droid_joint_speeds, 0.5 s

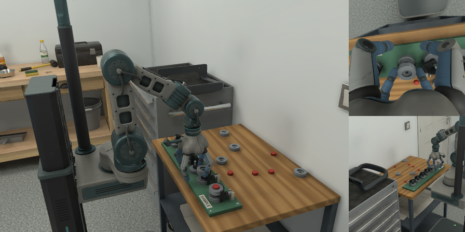R joints 80 -78 -10 142 -1 47 -40, 324 -168 76, 3 1 -100, 79 62 3, 77, tips 0 -52 158, 52 0 158, 0 44 158, -44 0 157. Torso joints 504. Base. Camera -38 -1086 714, 28 88 -39, 95 -31 -3

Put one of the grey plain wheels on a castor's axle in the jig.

[-0.01, 0.01, 0.06, 0.04, 0.00, -0.10, -0.01, 0.61, 0.000, 0.000, 0.000, 0.000, 0.000, 0.000, 0.000, 0.000, 0.000, 0.000, 0.000, 0.000, 0.000, 0.000, 0.000, 0.000]
